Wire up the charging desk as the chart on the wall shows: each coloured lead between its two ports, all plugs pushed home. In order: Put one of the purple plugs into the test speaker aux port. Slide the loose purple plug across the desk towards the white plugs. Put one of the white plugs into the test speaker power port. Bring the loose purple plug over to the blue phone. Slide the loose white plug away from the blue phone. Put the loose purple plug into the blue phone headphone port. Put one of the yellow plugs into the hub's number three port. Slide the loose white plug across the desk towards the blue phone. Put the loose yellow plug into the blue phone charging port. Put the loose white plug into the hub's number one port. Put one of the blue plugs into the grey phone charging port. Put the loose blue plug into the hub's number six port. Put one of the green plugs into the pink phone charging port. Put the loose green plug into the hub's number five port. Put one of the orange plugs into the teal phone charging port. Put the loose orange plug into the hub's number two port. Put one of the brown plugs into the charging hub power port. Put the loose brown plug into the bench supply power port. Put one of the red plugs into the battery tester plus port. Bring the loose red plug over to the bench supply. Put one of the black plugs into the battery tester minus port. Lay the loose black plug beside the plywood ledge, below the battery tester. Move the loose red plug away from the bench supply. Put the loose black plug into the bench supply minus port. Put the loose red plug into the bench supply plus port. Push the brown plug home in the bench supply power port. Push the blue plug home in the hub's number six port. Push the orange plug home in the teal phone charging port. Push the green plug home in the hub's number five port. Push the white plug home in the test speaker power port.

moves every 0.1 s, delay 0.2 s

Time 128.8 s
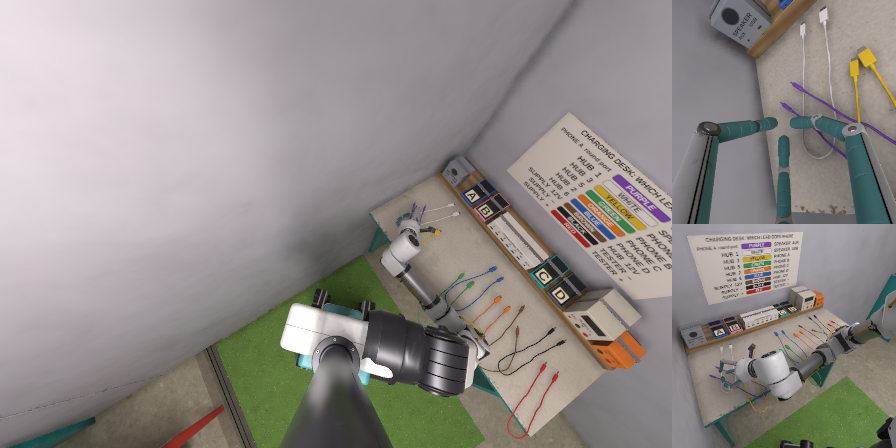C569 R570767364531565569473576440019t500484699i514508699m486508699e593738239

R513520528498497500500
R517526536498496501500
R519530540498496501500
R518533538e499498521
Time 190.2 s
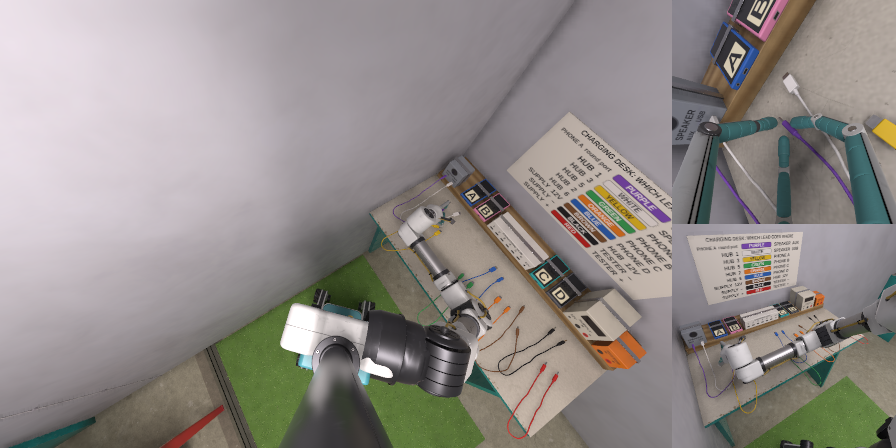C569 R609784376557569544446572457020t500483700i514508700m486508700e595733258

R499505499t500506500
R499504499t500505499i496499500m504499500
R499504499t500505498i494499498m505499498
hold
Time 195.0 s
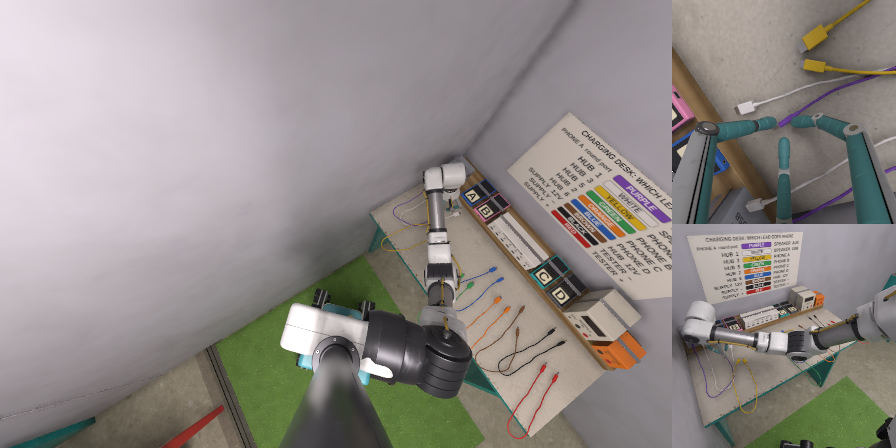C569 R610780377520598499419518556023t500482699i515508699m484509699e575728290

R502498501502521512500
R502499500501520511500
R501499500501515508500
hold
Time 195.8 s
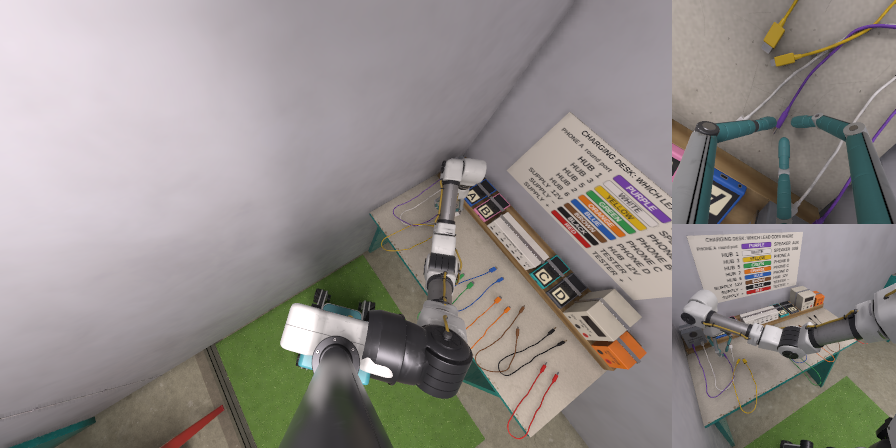C569 R609780378502600498438503579023t500482699i515508699m484509699e574724295

R499515498499499500500t500506499i492496498m507496498
R499520497t500501500i498499500m501499500
R499519498t500504499i495497498m505497499
R499513499t500497501i505503501m497502501
R498507499t500497501m497502501
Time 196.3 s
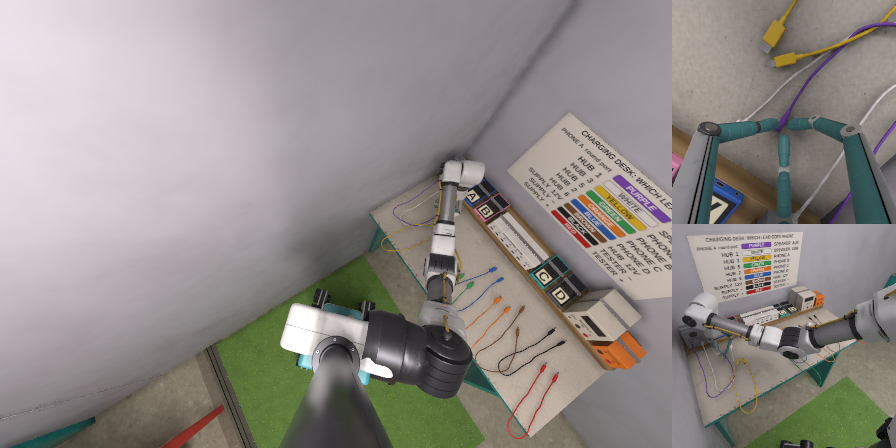C569 R609784377502600497438504578014t500485699i511506699m488507698e574725295

hold
Rt500502500i500500501m500500501
Rt500504500i498499501m502499501
Rt500505500
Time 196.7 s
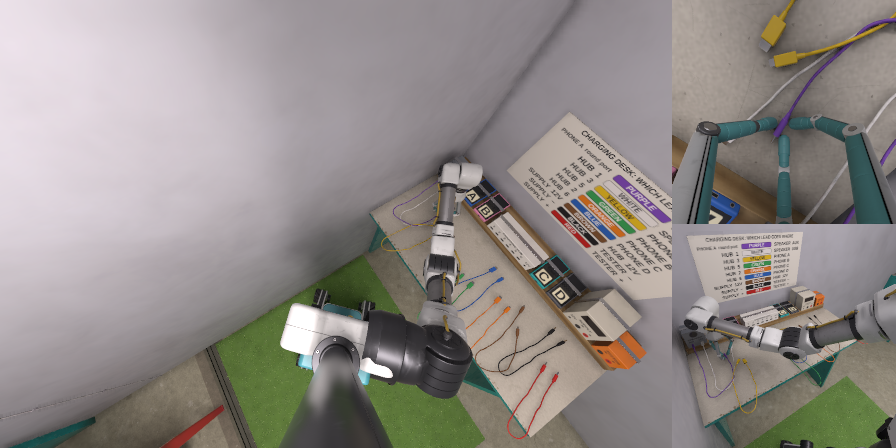C569 R609786377502600497438504578018t500483699i513507698m488507698e574725295

Rt500504500i497499501m503499501
Rt500501500i499500500m501500500
Rt500505498i494497498m506497498
Rt500506498i492496497m508496497
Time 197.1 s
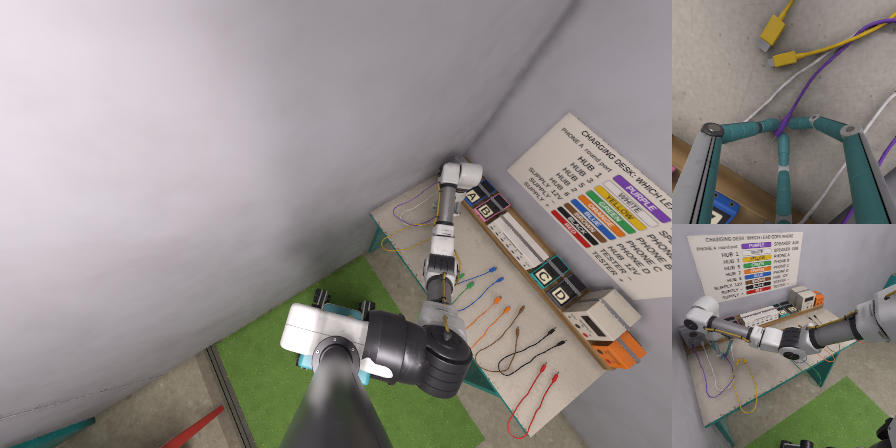C569 R610786377502600497438504578013t500487700i512506700m489506699e574725295

Rt500507497i492495497m508495497
Rt500506498m505496498
hold
hold
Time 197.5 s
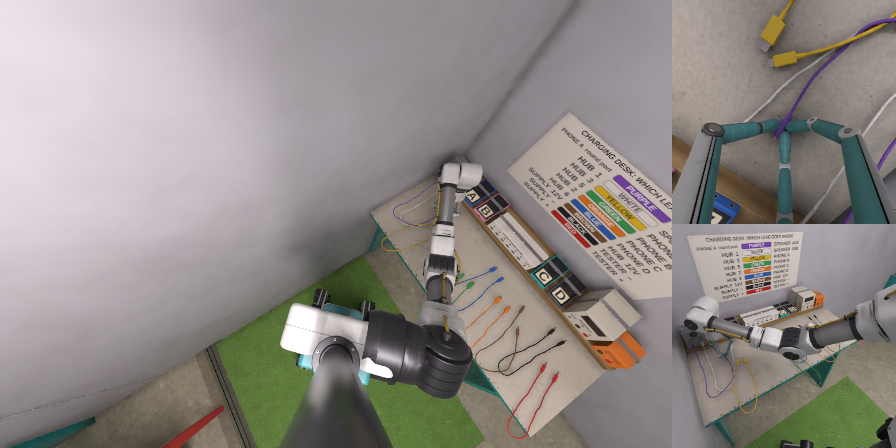C569 R609786377502600497438504578005t500489699i506505698m494505697e574725295

R499499499501500499500
R499497499
R499492499
R499488499
R499489500
hold
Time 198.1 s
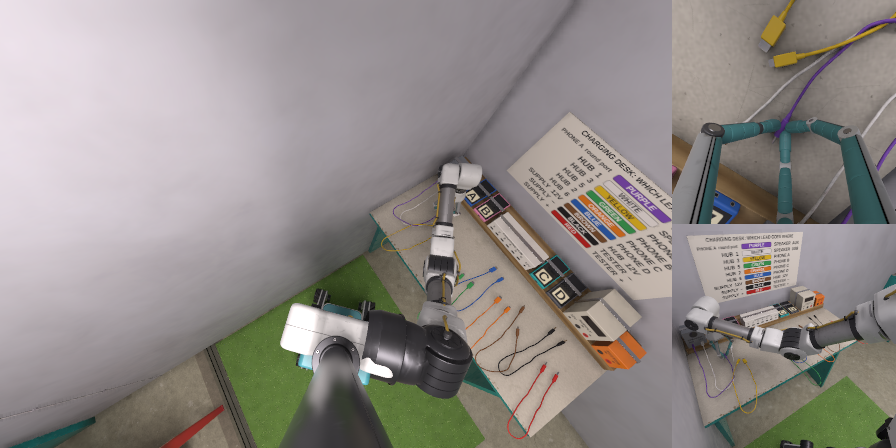C569 R609785377503600498438504578005t500489699i506505697m494505697e574725294

hold
hold
R499500499m503496499
hold
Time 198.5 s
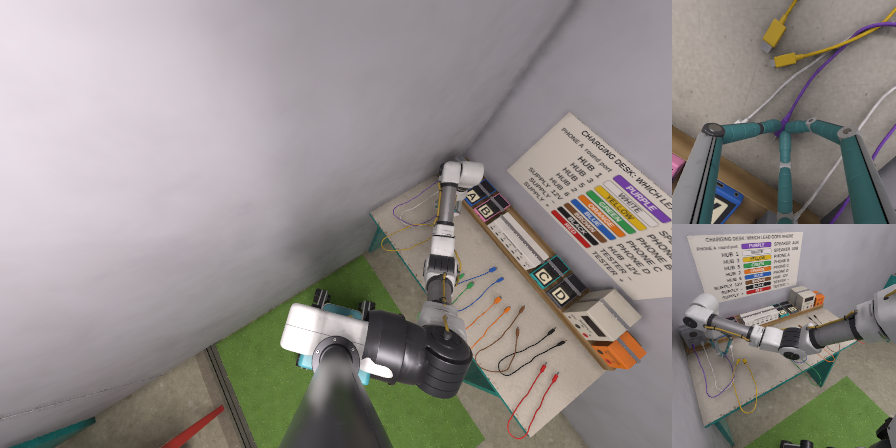C569 R609783377503600498438504578004t500490698i506505697m495505697e574725294

Rt500506499
Ri496496499
R499503499
R499507499500501501500
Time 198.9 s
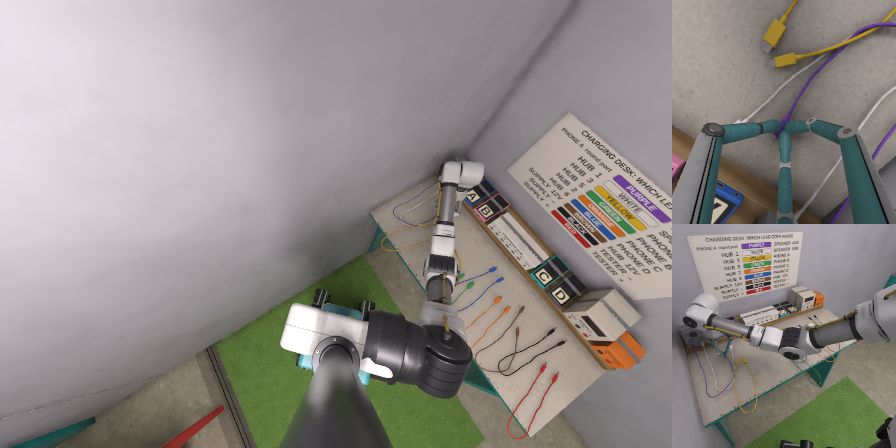C569 R609783377503600498438504578004t500490699i506505697m495505698e574725294

R499509499
R499508499
R498505499500500500500t500503499i499498499m501497499
Rt500498499i504500500m496500500
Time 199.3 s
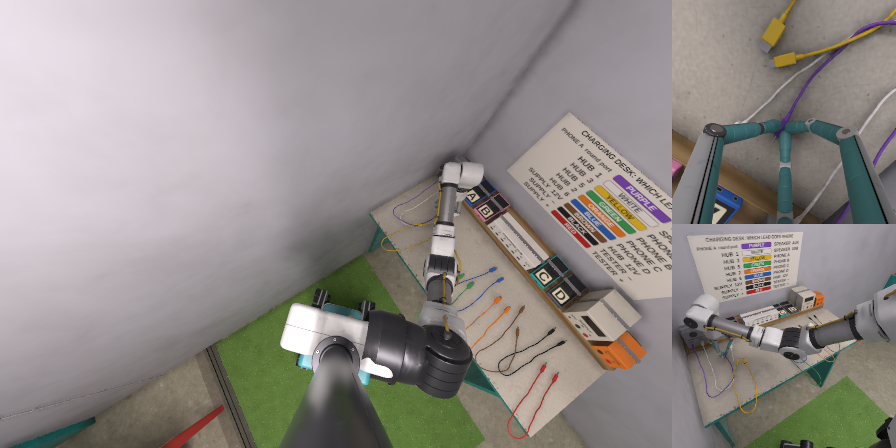C569 R609785377502600497438503579003t500490699i505505698m495505698e574725294

Rt500494500i508503501m492503501
Rt500494501i509503502m492503502
hold
hold
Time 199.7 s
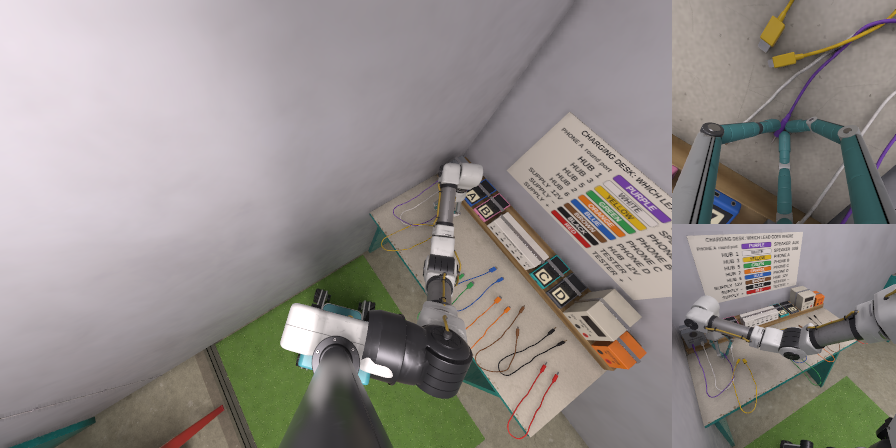C569 R609786377502600497438503579013t500486699i511507699m489507698e573725294

hold
Rt500502500i498499500m501499500
R499502500t500505498i494497498m506497498
R499503500t500508498i490495497m509495497
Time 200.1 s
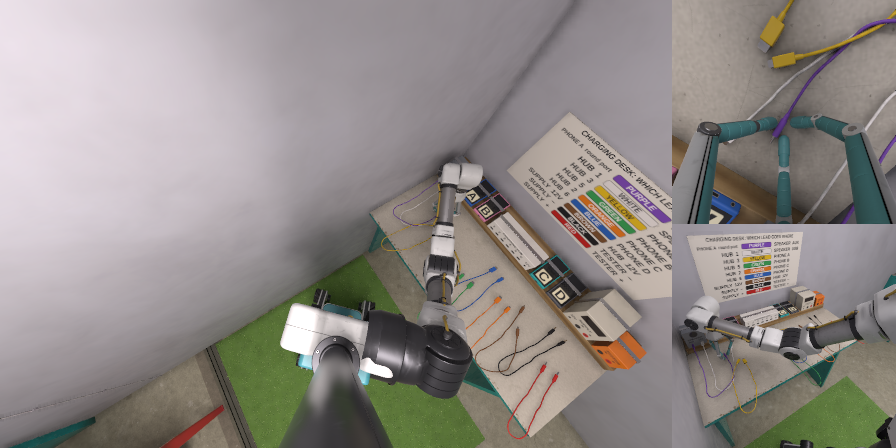C569 R609786377502600497438503579019t500483700i514508700m487508700e573725294

R499503500t500500501i500501500m499500500
R499502499t500497501i502500501m498501501
R499503499t500501499i499498500m501499500
R499504499t500506498i493495498m508495498
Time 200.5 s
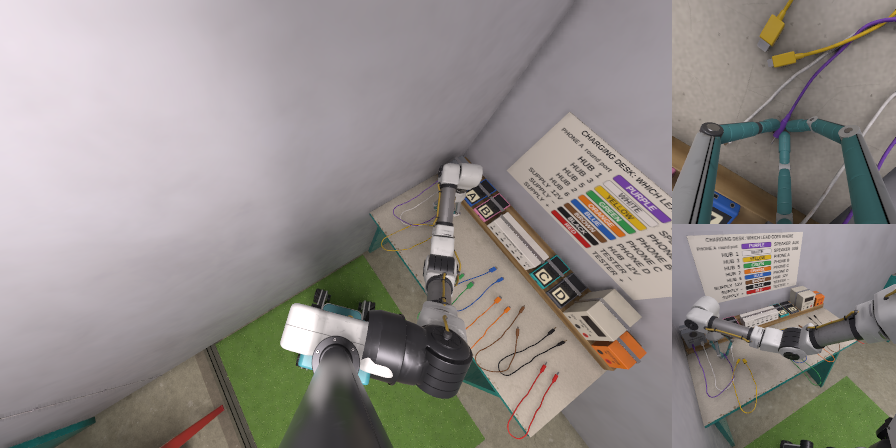C569 R609786377502600497438503579010t500487699i509506698m491506698e574725295

hold
R499505498
Ri496496498
hold
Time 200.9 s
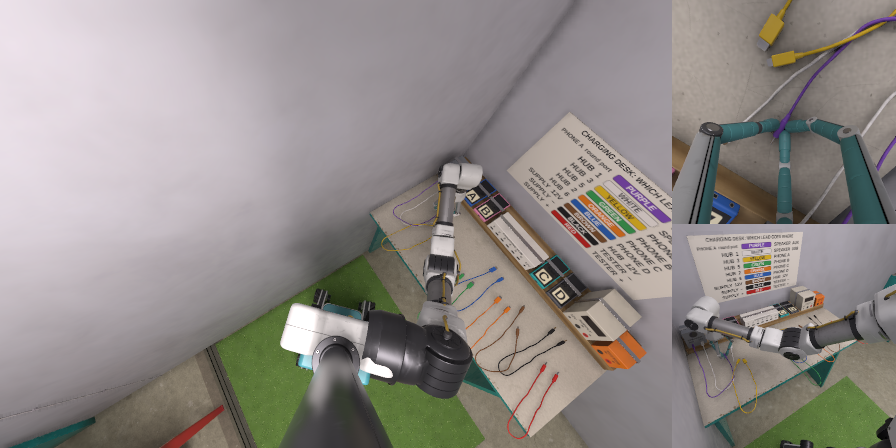C569 R610786378502600498438503579005t500488699i506505698m495505698e574725295

hold
R499503499
R499501499
R499499499
R499496499
R499491498
R499488498t500506498m504496498
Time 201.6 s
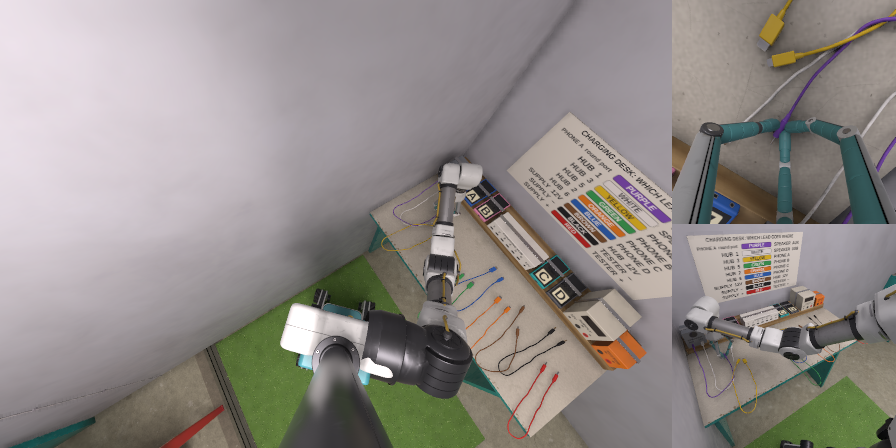C569 R609786377502600497438503579005t500488699i506505698m495505698e574725295

R499489499i496496498
hold
hold
hold
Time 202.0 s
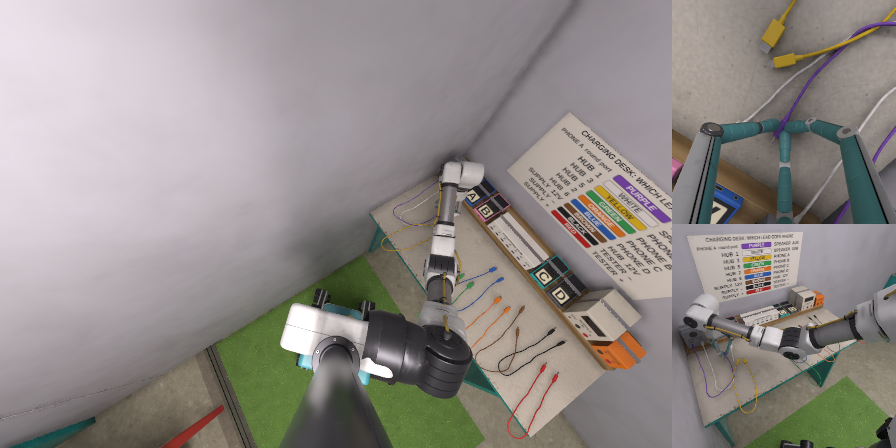C569 R609783377502600497438503579004t500488699i505504697m495504698e574725295

hold
R501497501500501500500
R504494503501502500500
R509489506501504500500
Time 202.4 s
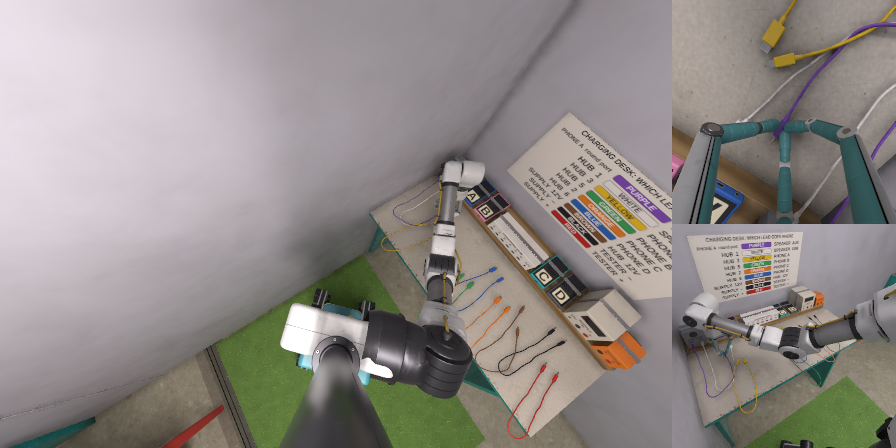C569 R609782377502600497438503579004t500488699i505504697m495504698e574725295

R513486509502506500500
R518484513502507500500
R522485515502508501500
R523489515
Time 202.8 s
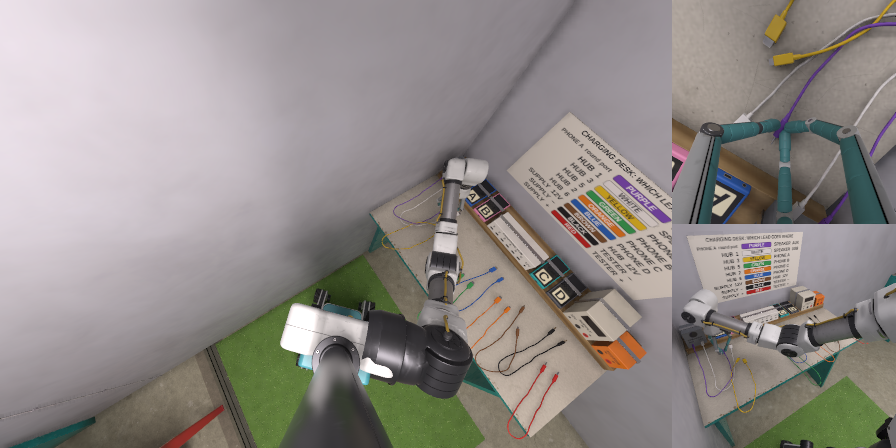C569 R613779380501600499442502582004t500488699i505504697m495504698e576721298

R522494513501504500500
R517497510
R512499506
R506499503
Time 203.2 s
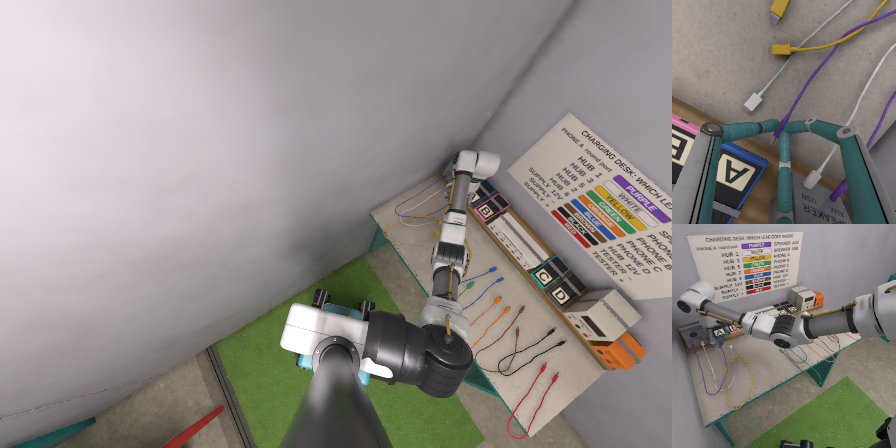C569 R620776385500600500448501585004t500488699i505504697m495504698e579712304

hold
hold
hold
hold
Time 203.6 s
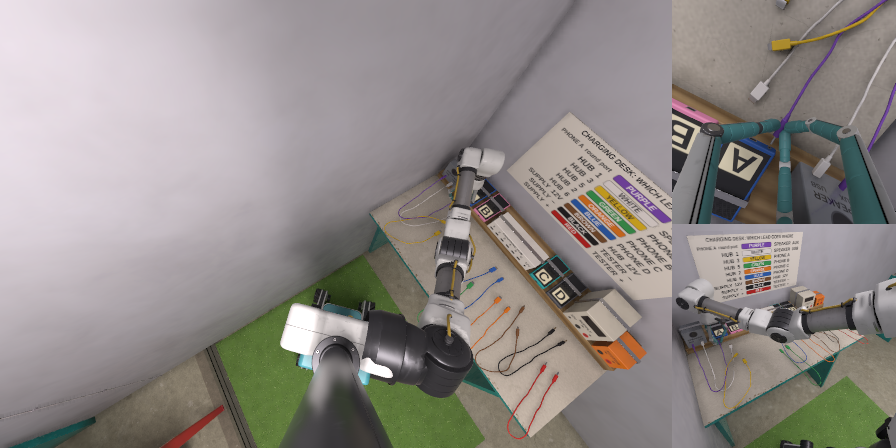C569 R623775386501600500448500585004t500488699i505504697m495504698e580710305

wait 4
R499500500
R500500501
R501500501
R502500501
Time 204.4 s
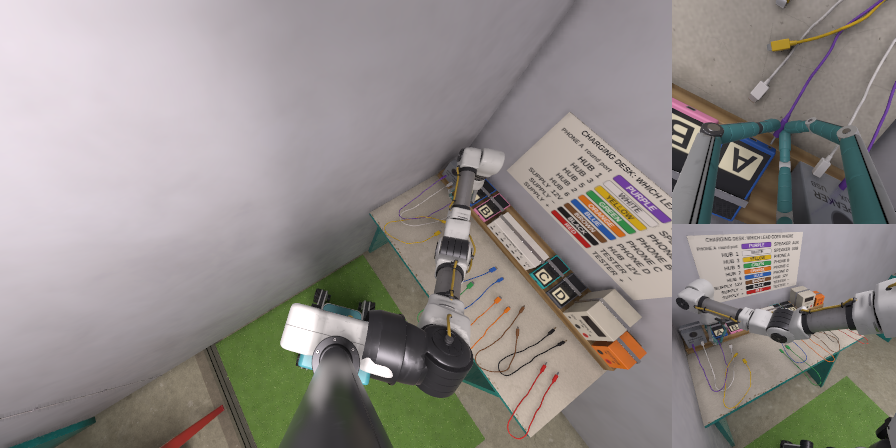C569 R623776387501600500448500585004t500488699i505504697m495504698e580710305

hold
R501499501
R501499500
R501499500
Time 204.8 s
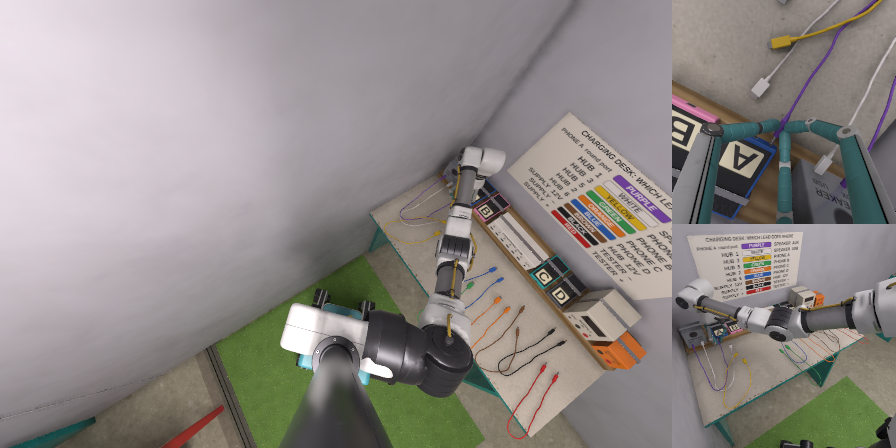C569 R624776387501600500448500585004t500488699i505504697m495504698e580709306

hold
hold
R499500499
Ri496498499
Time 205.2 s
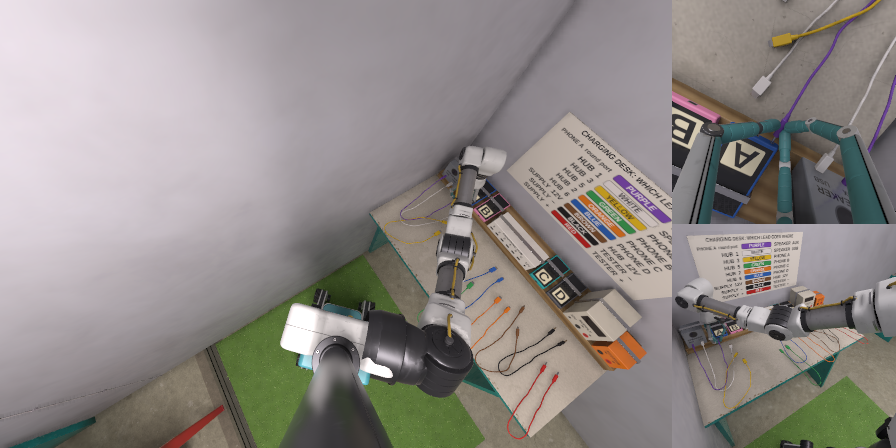C569 R624775387501600500448500585001t500491698i505503697m495503697e580708306

Rt500502500m504498499
Rt500497502i503503502m496503502
Rt500498501i500501501m500501501
Rt500497502i503502502m497502502
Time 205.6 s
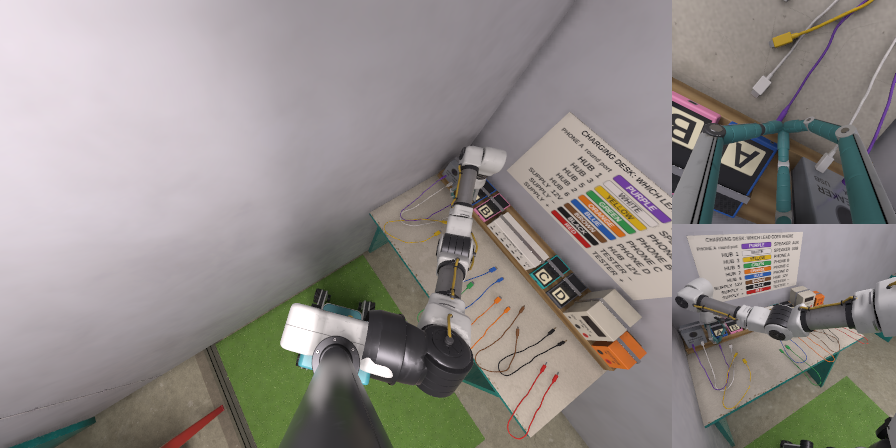C569 R625775388501600500448500585001t500491698i506503698m495502698e580708306

Rt500500501i502501501m498501501
hold
R499500499
hold
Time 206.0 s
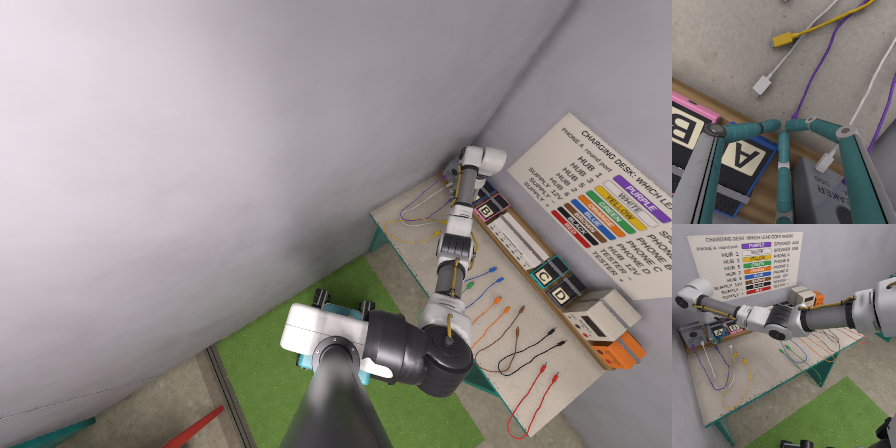C569 R625775388501600500448500585006t500490700i508505699m492505700e580708306

hold
hold
hold
hold
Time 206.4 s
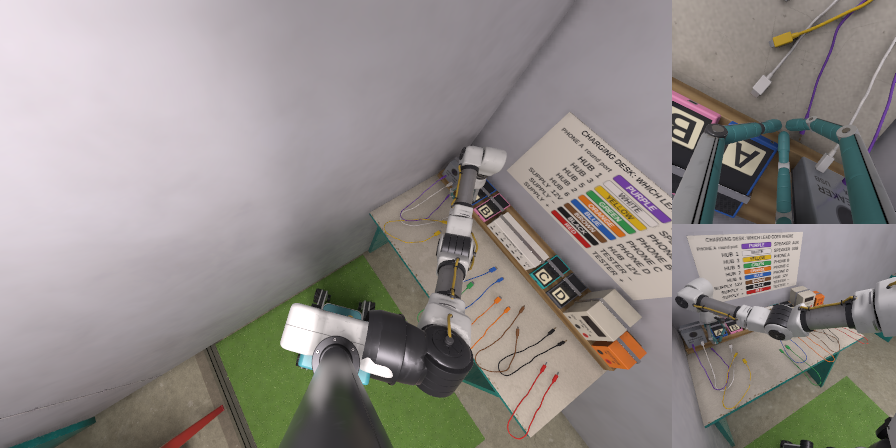C569 R625776388501600500448500585006t500490700i508505699m492505700e580708306

hold
hold
hold
R493496496500497498500t500497500i503502500m497502500
